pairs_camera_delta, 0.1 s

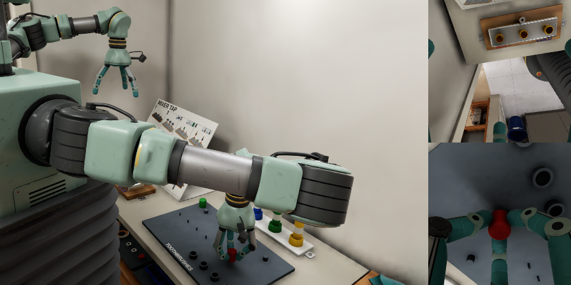R 45 280 844, -7 94 35, -91 -20 35, 19, tips 0 -18 145, 15 9 145, -15 8 145. L -348 -192 1219, -7 94 34, 85 23 -47, 142, tips 0 82 147, 71 -41 147, -71 -41 147. Base. Camera 593, 7 -94 -34

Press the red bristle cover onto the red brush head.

R: position x=+9 y=-62 z=+21 grip=-15 thumb thumb_x=+0 thumb_y=+8 thumb_z=-4 index index_x=-11 index_y=-7 index_z=-6 middle middle_x=+11 middle_y=-6 middle_z=-6 | L: position x=+0 y=+0 z=+0 rotation rx=-0.1 ry=+0.0 rz=-0.1 | base forward=+0 left=+0 turn_left=+0.0
